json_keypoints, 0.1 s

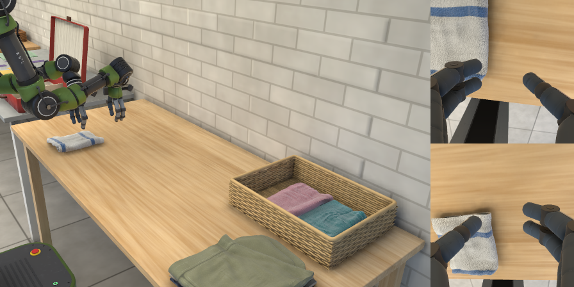R 523 -74 139, 1 7 -100, 0 -100 -7, 46, tips 0 -32 146, 12 31 147, -12 31 147. L 364 -72 141, 0 7 -100, 0 -100 -7, 46, tips 0 32 145, 12 -31 146, -12 -31 147. Base. Camera -228 -1679 777, 58 71 -41, 78 -63 2
{"right": {"points": [522.1, -81.8, 259.0, 523.1, -40.5, 141.6, 523.0, -106.6, 137.0], "thumb": [0.0, -32.4, 145.8], "index": [11.5, 30.8, 146.5], "middle": [-11.5, 31.0, 146.5]}, "left": {"points": [364.1, -81.1, 260.2, 364.4, -105.3, 138.1, 364.5, -39.5, 142.9], "thumb": [0.0, 32.3, 145.4], "index": [11.5, -30.8, 146.5], "middle": [-11.5, -30.8, 146.6]}, "base": [0.0, 0.0, 0.000]}

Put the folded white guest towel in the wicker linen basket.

{"right": {"points": [513.3, -77.8, 251.1, 513.6, -34.8, 134.2, 513.5, -101.2, 128.7], "thumb": [0.0, -32.5, 145.8], "index": [11.5, 31.4, 146.5], "middle": [-11.5, 31.2, 146.4]}, "left": {"points": [357.1, -76.5, 251.4, 356.9, -99.6, 129.2, 357.1, -33.9, 134.5], "thumb": [0.0, 32.3, 145.3], "index": [11.5, -31.4, 146.4], "middle": [-11.5, -31.4, 146.5]}, "base": [0.0, -0.1, 0.000]}
